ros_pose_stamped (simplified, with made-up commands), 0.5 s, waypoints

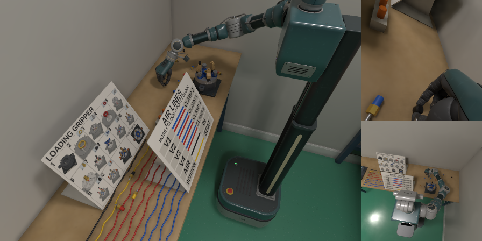R 637 -94 33, 0 0 -100, 51 86 0, 2, tips 15 34 124, 16 60 125, 7 44 71, -10 40 63, -21 39 57. Base. Camera 189 899 884, 23 -64 -73, -94 -33 0
pose: {position: {x: 0.6366, y: -0.0940, z: 0.0330}, orientation: {x: 0.262, y: 0.965, z: -0.001, w: 0.001}}
gripper: {position: 0.0022}
thumb: {thumb_x: 0.0150, thumb_y: 0.0345, thumb_z: 0.1241}
index: {index_x: 0.0156, index_y: 0.0596, index_z: 0.1251}
middle: {middle_x: 0.0067, middle_y: 0.0438, middle_z: 0.0708}
ring: {ring_x: -0.0100, ring_y: 0.0404, ring_z: 0.0635}
little: {little_x: -0.0210, little_y: 0.0395, little_z: 0.0569}
base: {forward: 0.0000, left: 0.0000, turn_left: 0.000}

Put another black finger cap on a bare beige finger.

pose: {position: {x: 0.5838, y: -0.1060, z: 0.1606}, orientation: {x: 0.217, y: 0.976, z: 0.000, w: 0.001}}
gripper: {position: 0.0000}
thumb: {thumb_x: 0.0160, thumb_y: 0.0448, thumb_z: 0.1211}
index: {index_x: 0.0176, index_y: 0.0499, index_z: 0.1220}
middle: {middle_x: 0.0068, middle_y: 0.0439, middle_z: 0.0655}
ring: {ring_x: -0.0099, ring_y: 0.0408, ring_z: 0.0584}
little: {little_x: -0.0208, little_y: 0.0397, little_z: 0.0540}
base: {forward: 0.0001, left: 0.0001, turn_left: 0.000}
